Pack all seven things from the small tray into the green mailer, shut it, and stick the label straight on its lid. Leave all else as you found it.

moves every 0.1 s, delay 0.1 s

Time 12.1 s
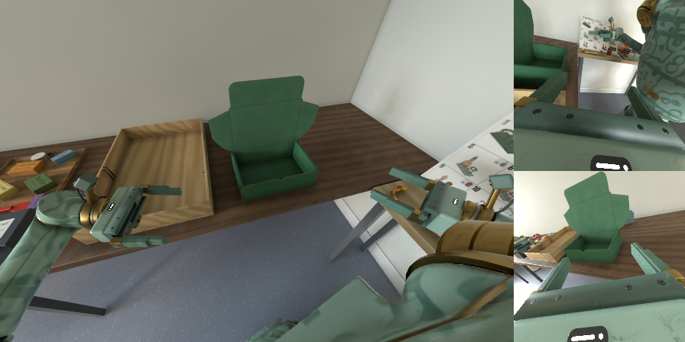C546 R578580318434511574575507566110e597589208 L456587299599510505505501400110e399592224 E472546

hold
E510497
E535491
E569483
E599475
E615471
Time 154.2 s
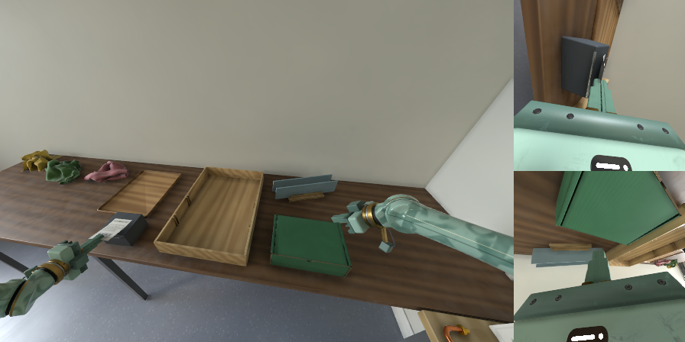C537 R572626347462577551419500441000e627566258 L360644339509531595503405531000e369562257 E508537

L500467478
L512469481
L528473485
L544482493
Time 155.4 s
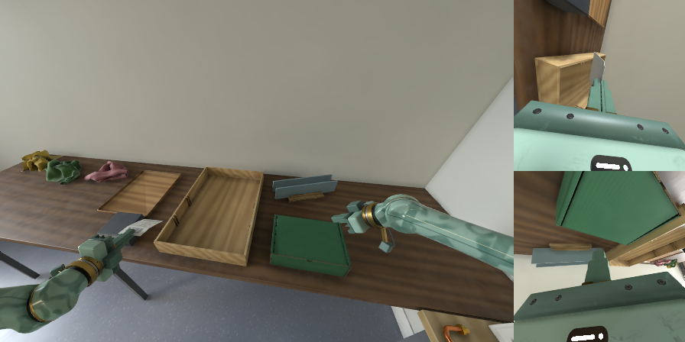C537 R572626347462577551419500441000e627566258 L405623331510531594503405531000e365549250 E508537

L558500503e512529527
L558500503
L559500503
L559501502
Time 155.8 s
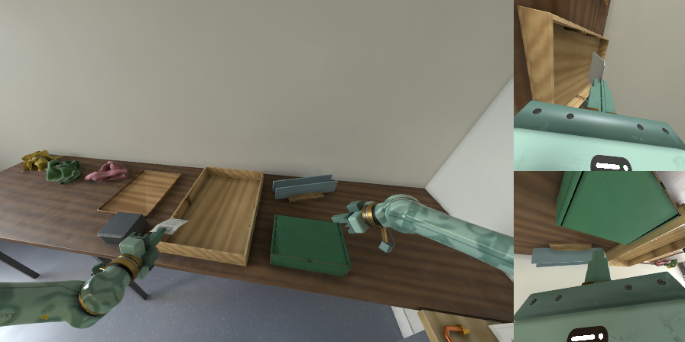C537 R572626347462577551419500441000e627566258 L430623333512531594504405531000e370561261 E508537

L558500503500501500500
L559500503e533537530
L558500503e538536529
L558500502e542535526
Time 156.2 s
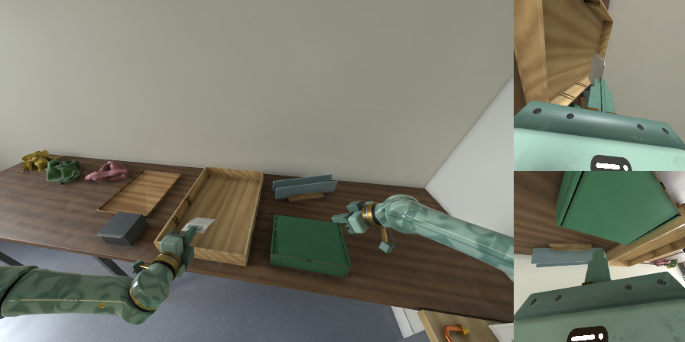C537 R572626347462577551419500441000e627566258 L454623334512531594504405531000e381577273 E508537

L558500502500501500500e545534522
L559499502e548531519
L558499502e550528516
L559499502500501500500e553524513
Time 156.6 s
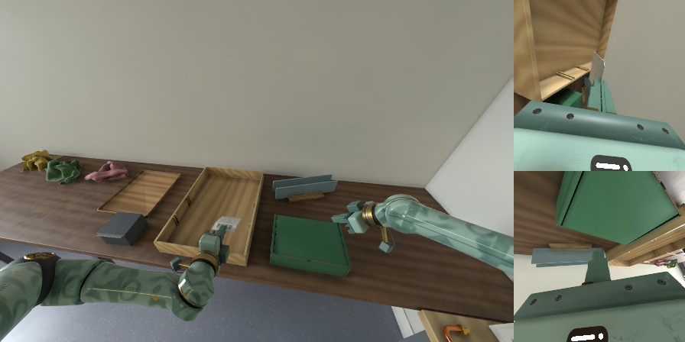C537 R572626347462577551419500441000e627566258 L478623335513531594504405531000e400591283 E508537

L559500502e554521511
L558500502e555517509
L557500502e554512507
L558499502500501499500
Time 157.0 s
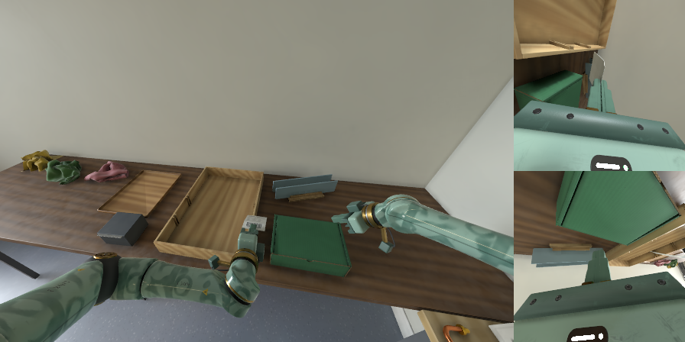C537 R572626347462577551419500441000e627566258 L503623337513531594505405531000e423600288 E508537

L558499502
L558500503500501500500
L557500503500501500500e555494501
L557499503e555489500
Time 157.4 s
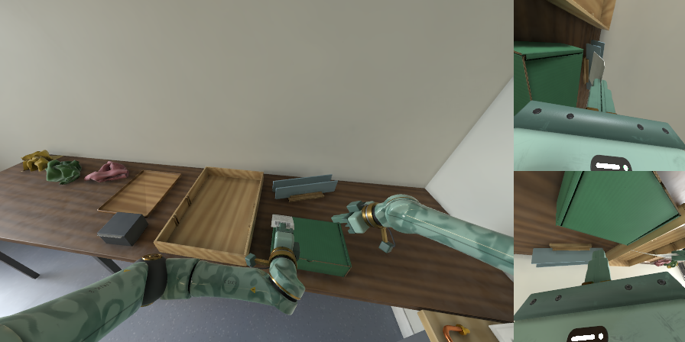C537 R572626347462577551419500441000e627566258 L527623338514531594505405531000e447603288 E508537

L553499502e552487497
L534499501500501500500e532491496
hold
hold
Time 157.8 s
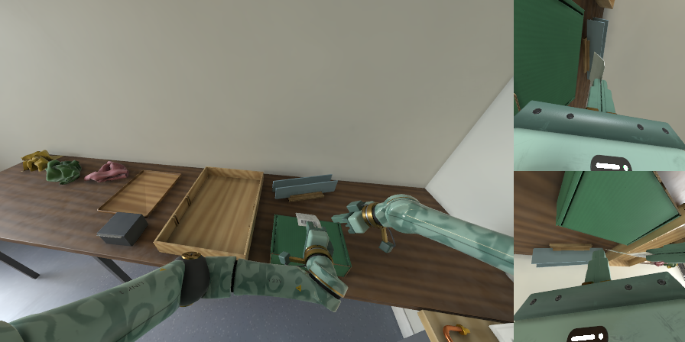C537 R572626347462577551419500441000e627566258 L547623339514531594505405531000e467599287 E508537

hold
L500500500
hold
R494502502 L502509498
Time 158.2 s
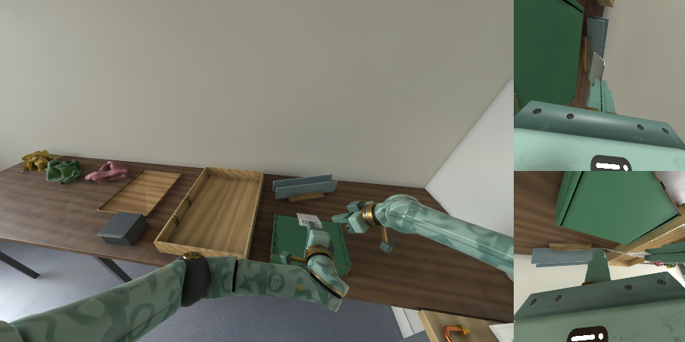C537 R572626347462577551419500441000e627566258 L548623339515531594505405531000e467598287 E508537

R485507507 L505527496
R478511510 L506535495
R476511512 L504531495500501500500
R475511512501501500500 L501522495
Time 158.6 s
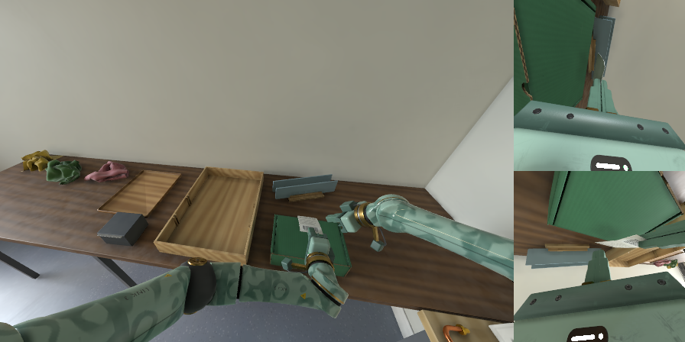C537 R567629349462577551419500441000e624568262 L550632338515531594505405531000e470600284 E508537

R475511511 L499517493
R475511511 L499515492
R475511512 L498515492
R481515507 L498514493e503502496
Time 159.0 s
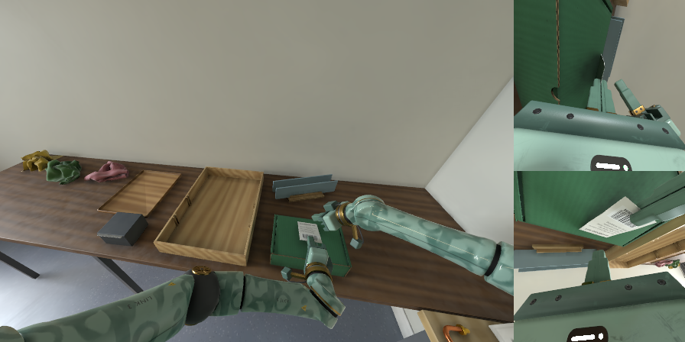C537 R557634354463577552419500442000e616573269 L550640335516531594505405531000e472602281 E508537

R490523500 L499515494
R497526496 L500511496
R499523497 L500506497
R500517498
